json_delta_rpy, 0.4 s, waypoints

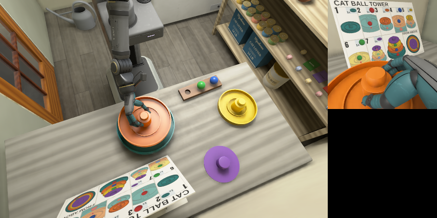R 626 -81 903, 55 46 -70, 67 -74 3, 46, tips 19 9 104, 21 67 105, 6 67 105. Base. Camera 889 -119 1598, -36 17 -92, 37 93 3

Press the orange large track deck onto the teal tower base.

{"arm": {"position": {"x": -0.8, "y": 0.8, "z": 4.4}, "rotation": {"roll": 0.0, "pitch": 1.0, "yaw": -0.4}, "grip": 0.64, "thumb": {"thumb_x": -1.1, "thumb_y": -2.4, "thumb_z": 0.1}, "index": {"index_x": 0.0, "index_y": 4.2, "index_z": 0.0}, "middle": {"middle_x": 0.0, "middle_y": 4.2, "middle_z": 0.1}}}
